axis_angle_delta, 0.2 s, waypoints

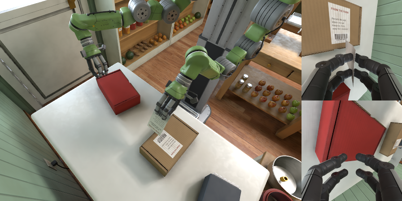R 662 -309 1017, 17 62 -76, -14 78 61, 16, tips 19 -16 147, 18 16 147, -18 16 146, -18 -16 147. L 658 97 1064, 66 -1 -75, 75 -2 66, 0, tips 18 8 145, 18 -4 144, -18 -4 144, -18 8 145. Base. Camera 959 266 1623, -47 -36 -81, -66 75 5

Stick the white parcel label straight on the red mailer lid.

right position: 0.0 0.0 0.0; gripper: 1.6; thumb: 0.0 0.0 0.0; index: 0.0 0.0 -0.1; middle: 0.0 0.0 0.0; ring: 0.0 0.0 0.0
left position: -0.3 -5.1 0.0; rotation: -0.16 0.09 -0.98 2.5; gripper: 0.0; thumb: 0.0 -1.0 -0.5; index: 0.0 1.0 -0.5; middle: 0.0 0.9 -0.4; ring: 0.0 -1.4 -0.7
